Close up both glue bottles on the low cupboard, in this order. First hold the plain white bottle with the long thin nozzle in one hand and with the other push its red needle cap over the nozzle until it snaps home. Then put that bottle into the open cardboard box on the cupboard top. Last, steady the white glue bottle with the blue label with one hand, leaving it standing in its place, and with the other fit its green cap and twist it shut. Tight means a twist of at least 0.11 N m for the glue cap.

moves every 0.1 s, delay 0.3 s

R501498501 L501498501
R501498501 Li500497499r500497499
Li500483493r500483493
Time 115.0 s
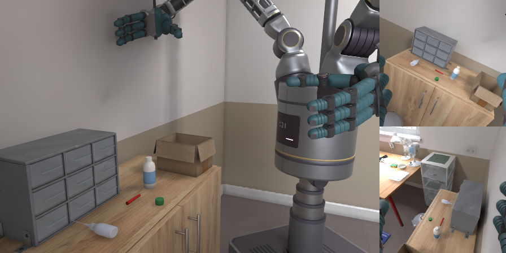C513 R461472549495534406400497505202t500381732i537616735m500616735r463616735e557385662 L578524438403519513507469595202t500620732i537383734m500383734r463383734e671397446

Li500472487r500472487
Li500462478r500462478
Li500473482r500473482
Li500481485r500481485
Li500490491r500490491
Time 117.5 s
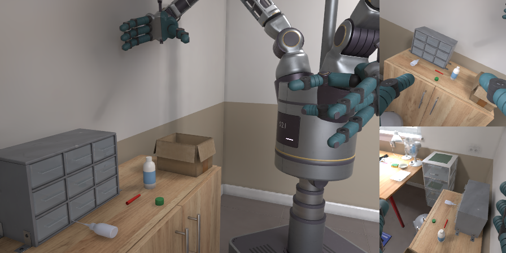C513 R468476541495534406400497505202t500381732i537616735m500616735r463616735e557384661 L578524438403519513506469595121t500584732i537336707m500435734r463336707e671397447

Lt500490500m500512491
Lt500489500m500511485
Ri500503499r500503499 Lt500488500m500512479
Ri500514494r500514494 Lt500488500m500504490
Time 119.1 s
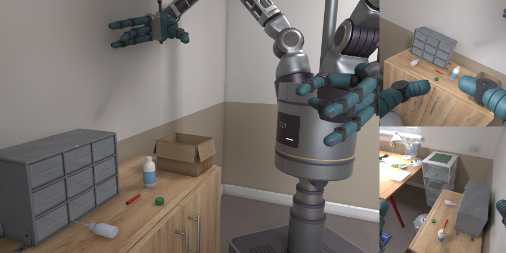C513 R468477541495534406400497505202t500381732i537664707m500616735r463664707e557385661 L578524438403520513506469595047t500543720i537344713m500467710r463343713e671397447

R498525479507490509500t500508500m500489500 L464517488494503492500
R499527477508489510500t500506500m500489500 L460519487494503490500
R499527476508489511500t500506499m500490499 L458520487493503489500
R499528476508489512500t500506499m500489499 L457520487492503489500
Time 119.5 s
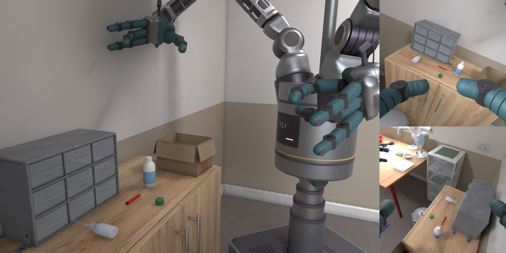C513 R467485534502540408401487492180t500393732i537664706m500602735r463664707e551388658 L567530434405527516508473596046t500538709i537336707m500465711r463336706e667398446

R499529477508489512500t500507500m500489500 L458520486492503489500
R499528476508489512500t500508500m500488500 L458520486493502489500
R499528476509489511500t500509500m500487500 L457520486492502490500
R499528476509489511500t500509500m500488500 L456521487492502490500
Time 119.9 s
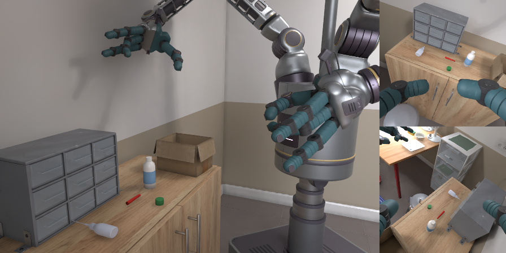C513 R467498524511551415408473472159t500401732i537664706m500588734r463664707e540395649 L549540428411541519512480597046t500539707i537336707m500464711r463336706e656400443

R499529477508489512500t500509500m500488500 L456520486492502489500
R498529478508489512500t500509500m500488500 L456520487492502489500
R498529479508489512500t500510500m500488500 L456520487491502490500
R498529479508489512500t500510500m500488500 L457520486491502490500
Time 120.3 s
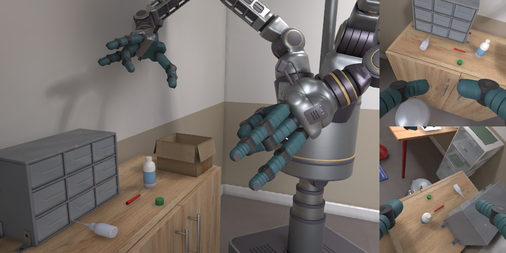C513 R466512513517563424420464452135t500410732i537664706m500574734r463664706e532401637 L530550422419555520516487598046t500539708i537336707m500464711r463336706e644404441

R498530480509489512500t500511500m500488500 L457520486491502490500
R497529480509489512500t500511500m500488500 L456520486491502490500
R497529480508489513500t500510500m500488495 L455521486492502490500
R497530480508489513500t500510499m500488487 L455521486492502490500
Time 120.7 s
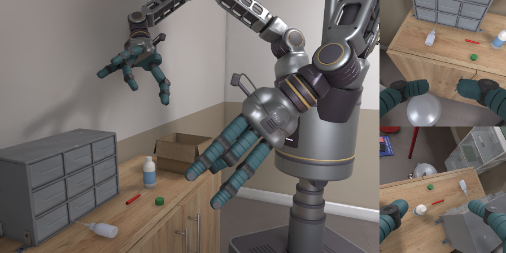C513 R465526504519574435437458434111t500420732i537664706m500560734r463664706e527407623 L512561416429568519520494598046t500539708i537336707m500464711r463336706e627410441

R498530481508489512500t500511500m500488481 L455521487491503490500
R498529481508489512500t500512500m500489482 L455521487490503490500
R498529481508489513500t500512500m500497490 L456521487490502491500
R498528481508488513500t500512499m500497495 L457521487491502491500
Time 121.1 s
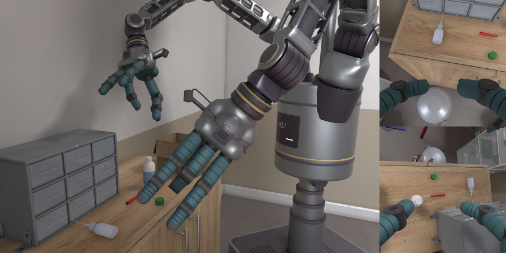C513 R463540495516584448458458419083t500432732i537664706m500543726r463664706e525414607 L493571409441579517526498597046t500539708i537336707m500464711r463336706e605419446

R498527482508488513500t500512492m500498498 L460520487491502492500
R498527483508489513500t500512486m500497499 L463517489492502493500
R498526484508489512500t500511482 L470514491492501494500
R499526485508488512500t500511482 L478510494493501496500
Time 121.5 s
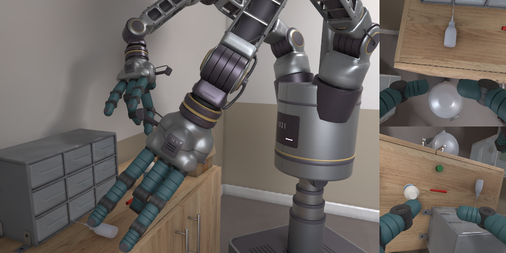C513 R461553487510591461481463409062t500446731i537664706m500536712r463664706e525420591 L475581403454588513532503595046t500539708i537336706m500464711r463336706e581434455

R498526485508488513500t500508494i500499501m500497499r500499501 L486506497495500498500
R499526485508488513500t500503504i500494506m500488495r500494505e515520459 L495502498
R499526484508488513500t500496505i500501500m500499500r500501500
R498526484507488513500t500499496i500501499m500503501 L502498501
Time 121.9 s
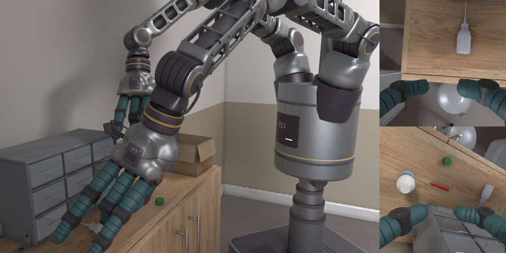C513 R459566480501596473504473404043t500462711i537664706m500533711r463664706e528428576 L463587399463592507536507593046t500539708i537336706m500464711r463336706e567452462

R498530486507489512500t500501493
R498537488506490511500t500503495r500501499 L500497502
R498541491504493509500i500501499m500494498r500497503
R499540496502497506500i500506495m500501500r500499500
